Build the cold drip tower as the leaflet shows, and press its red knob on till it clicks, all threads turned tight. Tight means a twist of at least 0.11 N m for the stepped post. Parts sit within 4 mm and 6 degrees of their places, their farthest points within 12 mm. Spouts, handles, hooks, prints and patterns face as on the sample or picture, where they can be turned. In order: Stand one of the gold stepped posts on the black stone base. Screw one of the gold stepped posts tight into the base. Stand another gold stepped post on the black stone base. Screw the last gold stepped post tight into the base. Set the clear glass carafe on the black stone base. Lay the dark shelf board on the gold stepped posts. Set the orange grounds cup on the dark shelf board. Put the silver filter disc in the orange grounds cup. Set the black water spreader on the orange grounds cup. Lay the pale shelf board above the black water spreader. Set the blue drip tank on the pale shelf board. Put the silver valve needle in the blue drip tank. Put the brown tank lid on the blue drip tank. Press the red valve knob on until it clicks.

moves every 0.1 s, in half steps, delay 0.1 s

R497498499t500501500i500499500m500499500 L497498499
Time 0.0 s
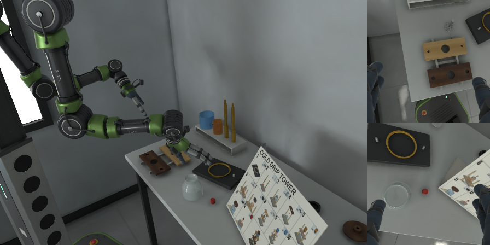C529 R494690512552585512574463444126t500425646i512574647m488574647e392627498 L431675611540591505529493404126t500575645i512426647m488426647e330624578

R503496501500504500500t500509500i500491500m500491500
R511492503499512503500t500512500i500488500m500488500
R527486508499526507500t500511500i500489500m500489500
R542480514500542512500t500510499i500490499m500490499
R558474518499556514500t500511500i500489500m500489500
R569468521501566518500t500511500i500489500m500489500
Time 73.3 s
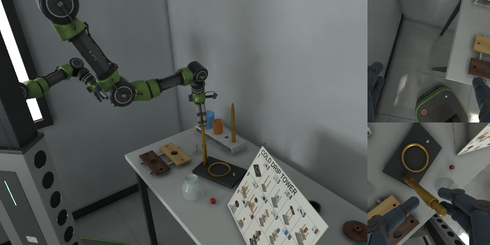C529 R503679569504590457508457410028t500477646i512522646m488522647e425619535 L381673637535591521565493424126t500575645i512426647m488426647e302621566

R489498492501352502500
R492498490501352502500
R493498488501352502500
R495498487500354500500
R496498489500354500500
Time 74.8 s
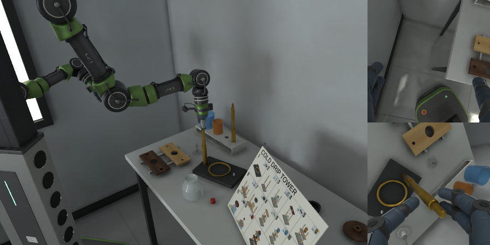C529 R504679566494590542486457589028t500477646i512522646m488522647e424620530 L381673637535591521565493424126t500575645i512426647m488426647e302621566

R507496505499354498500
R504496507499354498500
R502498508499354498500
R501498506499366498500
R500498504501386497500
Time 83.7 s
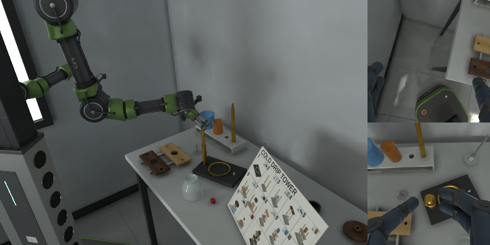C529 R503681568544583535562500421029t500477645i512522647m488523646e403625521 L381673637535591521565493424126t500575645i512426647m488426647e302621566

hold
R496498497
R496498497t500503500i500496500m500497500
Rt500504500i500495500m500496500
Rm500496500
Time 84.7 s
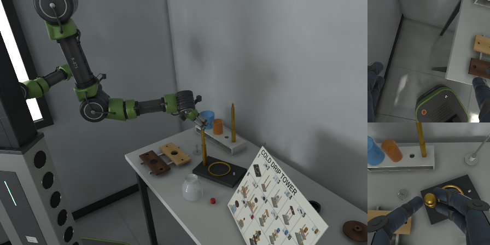C529 R502681568544583535562500422015t500484645i512515647m488516646e404625521 L381673637535591521565493424126t500575645i512426647m488426647e302621566

Rt500504500i500500499m500496500
Rt500504500i500501499m500496500
Rt500500499i500498499m500499500
Rt500509496i500490497m500492497
Rt500516492i500483494m500486494
Rt500517492m500485494
Ri500485494m500486494
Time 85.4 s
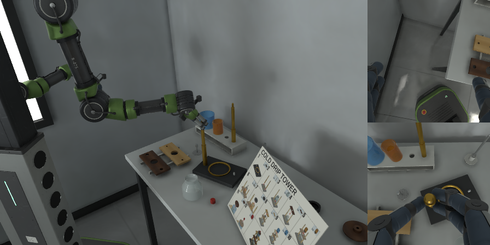C529 R502681568544583535562500422007t500488644i512512646m488512646e404625521 L381673637535591521565493424126t500575645i512426647m488426647e302621566

R496498497500506500500t500517492i500485494
R496498500500516500500m500486494
R496498500500530500500t500518491m500485493
R496498502500542500500t500519490i500483492m500484492
R495498503500548500500t500521488i500481491m500482491
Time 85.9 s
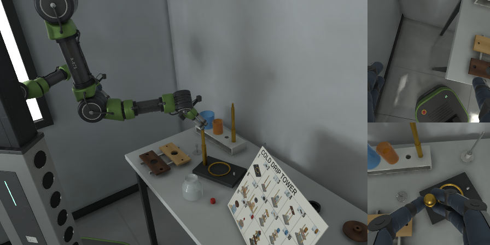C529 R502681568547583530554500416006t500489644i512512646m488512646e402625521 L381673637535591521565493424126t500575645i512426647m488426647e302621566

R495498503502550499500t500523487i500480490m500480490
R495498503502552499500i500480491
R496498502502552499500t500522488
R496498502502552499500
R496498502502552499500
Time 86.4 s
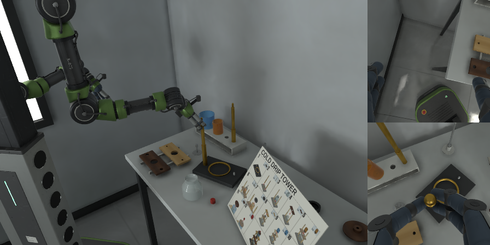C529 R502681568555583512521500402006t500489643i512511646m488512646e394625519 L381673637535591521565493424126t500575645i512426647m488426647e302621566

R496500502502552499500
R498500501500554500500
R498500501500554500500
R498500501502552499500
R498500501502544499500
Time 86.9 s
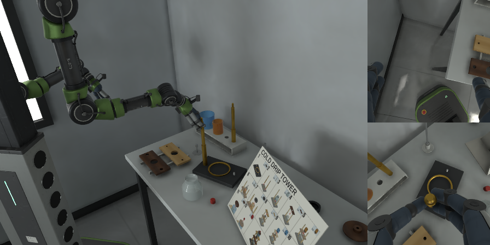C529 R503681568555583493488499401006t500490643i512512647m488512646e392625518 L380673637535591521565493424126t500575645i512426647m488426647e302621566

R497500499502536499500
hold
R496500497502512499500t500521489i500479489m500479489
hold
hold
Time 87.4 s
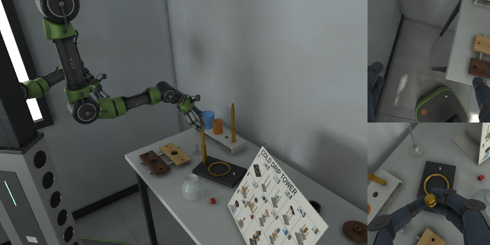C529 R503681569553583481467500406005t500490643i512511647m488513646e393625518 L381673637535591521565493424126t500575645i512426647m488426647e302621566

hold
Rt500516493i500485493m500483493
Rt500505498i500495498m500494498
Rt500499500i500501500m500501500
Rt500498500i500502500m500502500
Rt500497500i500503500m500504500
Rt500497500i500503500m500505500
Rt500489501i500511499m500509500
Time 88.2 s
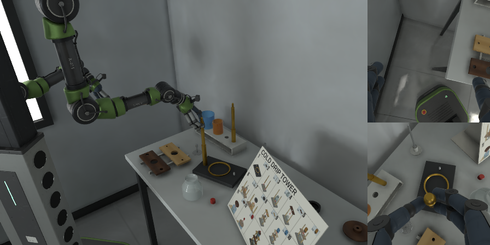C529 R503681569553583481466500406011t500487644i512514647m488515646e393625518 L381673637535591521565493424126t500575645i512426647m488426647e302621566

Rt500488501
Rt500491501i500508499
Ri500503500
R497496499
R489488501
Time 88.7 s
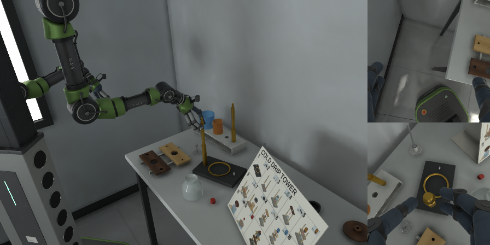C529 R502681569553583481466500406032t500475645i512524646m488523646e393625518 L381673637535591521565493424126t500575645i512426647m488426647e302621566

R478480505
R460466511
R448454522501500502500t500495500i500505500m500506500
R446454548499492507500t500494500i500506500
R452460574500484516500i500505500
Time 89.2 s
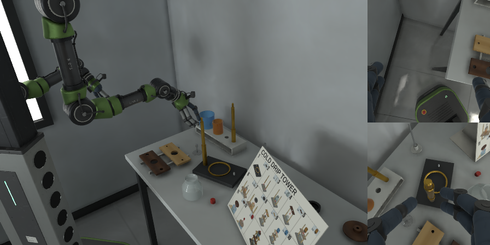C529 R496676571553583481466500406036t500473645i512526647m488526646e390625516 L381673637535591521565493424126t500575645i512426647m488426647e302621566

R465472602499476523500m500503500
R475482616499472528500
R482488624500470530500
R483490626501468531500
R481488627501468531500
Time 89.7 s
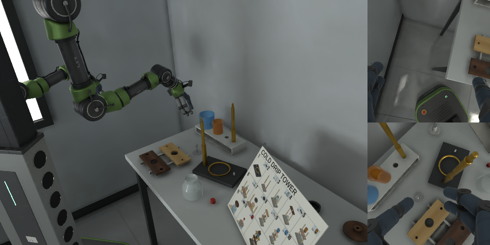C529 R490672593541591489483495402044t500469645i512530647m488530646e398625522 L381673637535591521565493424126t500575645i512426647m488426647e302621566

R482488624501468531500
R484488616500470530500
R485490602501474527500
R489490579502480520500
R491492555502486515500
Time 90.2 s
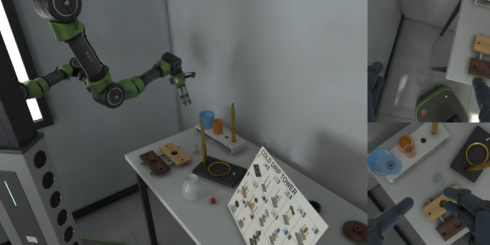C529 R487670617523597495505494400044t500469645i512530647m488530646e414621538 L381673637535591521565493424126t500575645i512426647m488426647e302621566

R492494532
hold
hold
hold
hold
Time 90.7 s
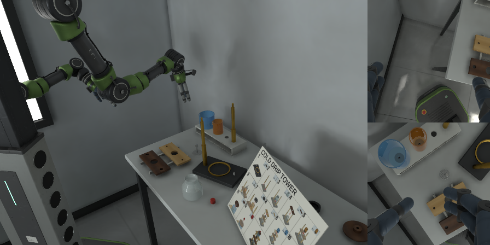C529 R486670623518598497510495401044t500469645i512530647m488530646e418619544 L381673637535591521565493424126t500575645i512426647m488426647e302621566

R499498498
hold
R499498498
R499498498
R499498498
R499498498
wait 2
B501497495
B506487482
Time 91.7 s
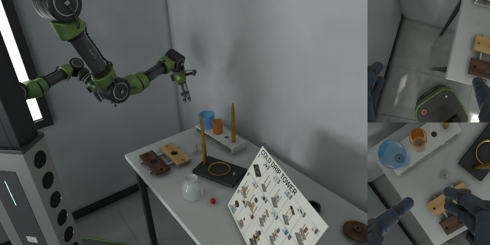C529 R487670623518598497510495401044t500469645i512530647m488530646e418619544 L381673637535591521565493424126t500575645i512426647m488426647e302621566

B512472464
B517460449
B519453440
B520453439
B518459446
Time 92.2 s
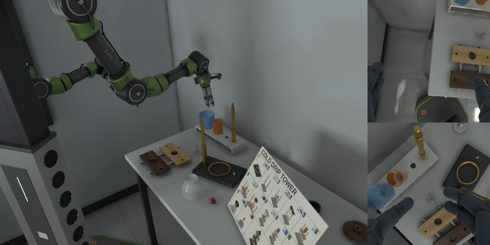C529 R521670600518598494494495400044t500469645i512530647m488530646e438619535 L419673631538591515552493415126t500575645i512426647m488426647e326621573

B513470461
B506485480
hold
hold
hold
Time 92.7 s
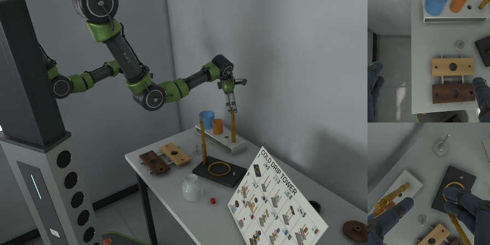C529 R540670583517598493484495401044t500469645i512530647m488530646e453619524 L441673624539591512543493410126t500575645i512426647m488426647e346622575

hold
hold
hold
hold
hold
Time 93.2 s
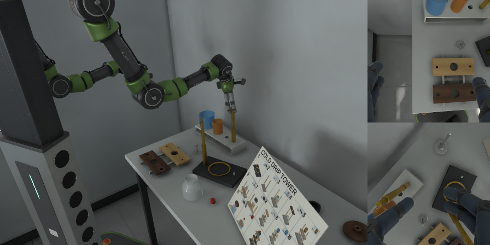C529 R541671584517598492484495401044t500469645i512530647m488530646e454619525 L442673625539591512543493410126t500575645i512426647m488426647e347621576

hold
hold
hold
hold
R502496512500496504500
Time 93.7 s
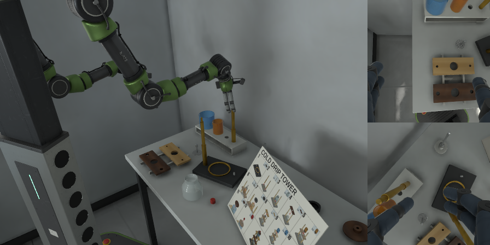C529 R539670584517598492484495401044t500469645i512530647m488530646e454619525 L440673625539591512543493410126t500575645i512426647m488426647e347621576

R504492528499492507500
R505486554501486513500
R508486573499480519500
R512488587500478521500
R513496591498476522500
